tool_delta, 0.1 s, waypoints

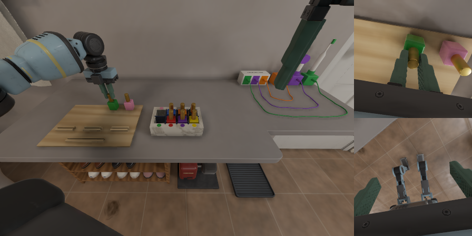R 195 77 142, 0 100 0, 93 0 -36, 110. L -303 325 512, 0 100 0, 100 0 -7, 16. Base. Camera 406, 0 67 74, 100 0 0

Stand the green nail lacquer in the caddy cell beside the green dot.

R500501500 L500500500499500500484 B500500500
